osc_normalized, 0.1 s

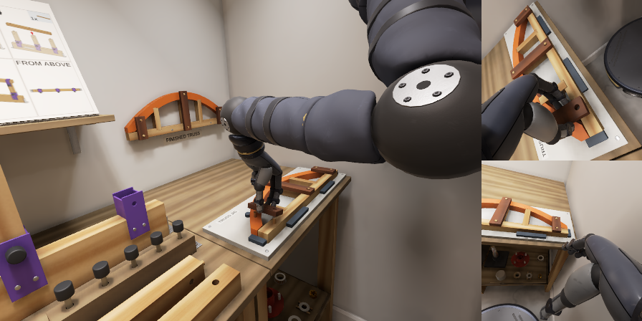R 268 37 130, -16 34 -93, 86 51 4, 96, tips 15 -12 123, 21 106 124, 4 106 125, -13 107 122, -28 104 102. L 120 435 72, -18 13 -98, -77 59 22, 28, tips 15 -24 125, 24 -66 126, 7 -67 125, -10 -42 56, -22 -41 51. Camera -375 466 327, 96 4 -28, 2 -100 -7

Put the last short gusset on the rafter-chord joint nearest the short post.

[0.000, 0.000, 0.000, 0.000, 0.000, 0.000, -1.00, 0.000, 0.000, 0.000, 0.000, 0.000, 0.000, 0.000, 0.000, 0.000, 0.000, 0.000, 0.000, 0.000, 0.000, 0.000, 0.000, -0.001, -0.014, 0.005, 0.004, 0.006, 0.74, 0.000, 0.000, 0.000, 0.000, 0.000, 0.000, 0.000, 0.000, 0.000, 0.000, 0.000, 0.000, 0.000, 0.000, 0.000]
